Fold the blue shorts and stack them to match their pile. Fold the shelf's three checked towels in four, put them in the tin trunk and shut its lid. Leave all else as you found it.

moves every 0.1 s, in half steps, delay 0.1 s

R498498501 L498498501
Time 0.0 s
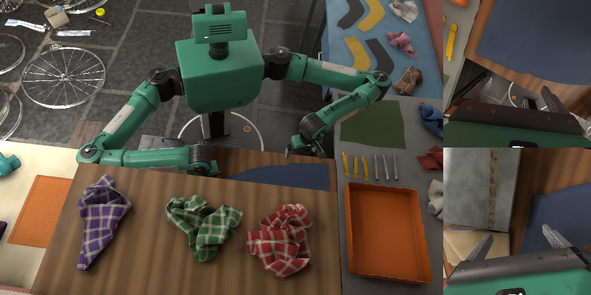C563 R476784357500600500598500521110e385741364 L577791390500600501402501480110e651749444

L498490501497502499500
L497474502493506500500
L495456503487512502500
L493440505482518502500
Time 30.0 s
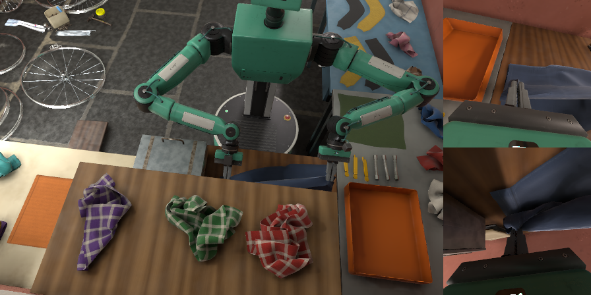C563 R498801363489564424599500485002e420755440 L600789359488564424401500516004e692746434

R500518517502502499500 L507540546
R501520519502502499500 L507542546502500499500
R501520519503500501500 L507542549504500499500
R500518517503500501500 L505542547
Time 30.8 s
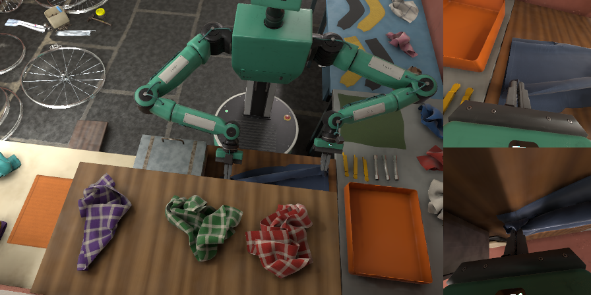C563 R499810370489568427599500485003e419759441 L603807378488567427401499516004e697753442

R497512507503502501500 L505530521503498498500e498504497
R496510505 L504522517503500498500
L504508509
L503502505
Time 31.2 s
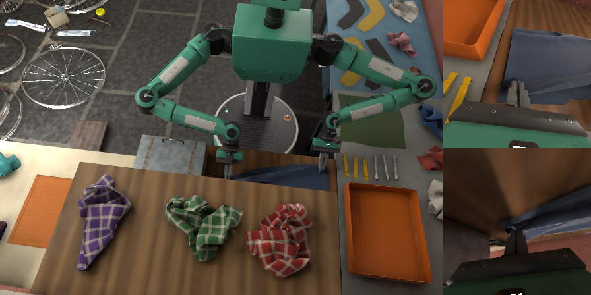C563 R500813371489569429599500485003e419760441 L604813382488569429401499516004e698754443

hold
hold
hold
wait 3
R495490496 L502486492
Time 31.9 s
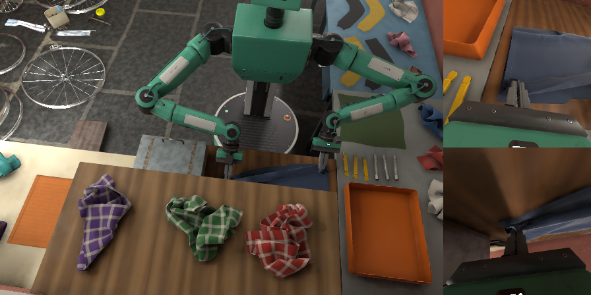C563 R500813371489569429599500485003e419761441 L604813382488569429401499516004e698754443

R495482489 L499472481
R493472483498500501500 L499454470499498498500
R493464478 L496442459
R493458478496502501500 L494434456497500499500
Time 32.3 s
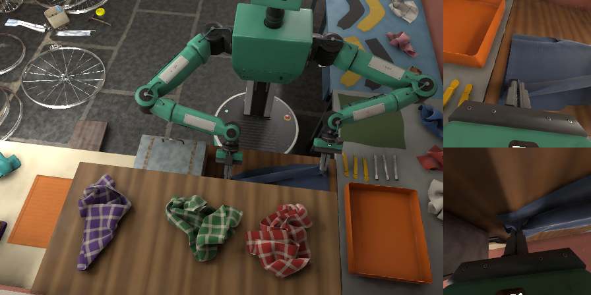C563 R499809368489569428599500485003e419759440 L603807377488569428401499516004e697753442

R494458477 L494432456
R494458477 L494434456497500499500e488476479
R493458476498500501500 L493434454e485474474
R492460474496500501500 L492436452496500501500e481478476
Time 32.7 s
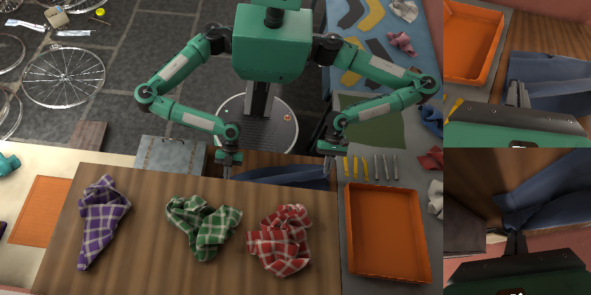C563 R498801363489568427599500485003e420755440 L602794367488568428401500516004e696749439

R494464473 L492440450e480482475
R493466468 L492444445e478482471
R494470466498500501500 L491446444497500499500e477480470
R494472466496500501500 L491448444
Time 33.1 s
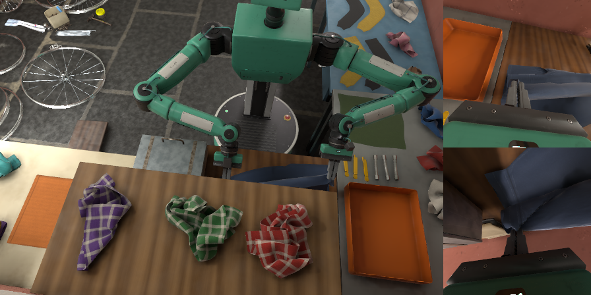C563 R497794357489567426599500485003e420751439 L600782356488567427401500516004e692744434

R494470466 L491448444496498501500
R494470466 L491450444
R494472466498500501500 L491452444497500499500
R494476466 L491452441
